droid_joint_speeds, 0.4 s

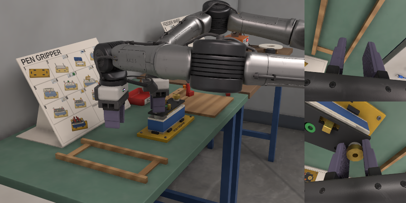R joints 101 17 -110 85 102 -74 42, 568 -49 99, 0 0 -100, -37 93 0, 25. L joints 99 28 -104 71 101 -84 39, 644 187 139, 0 0 -100, 5 100 0, 31. Torso joints 286. Base. Camera 379 1118 518, 16 -93 -32, -99 -17 0

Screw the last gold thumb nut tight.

[0.07, -0.03, -0.11, -0.01, 0.09, 0.07, 1.93, 0.82, 0.00, 0.00, 0.00, 0.00, 0.00, 0.00, 0.00, 0.67, 0.002, 0.000, 0.000, 0.000]
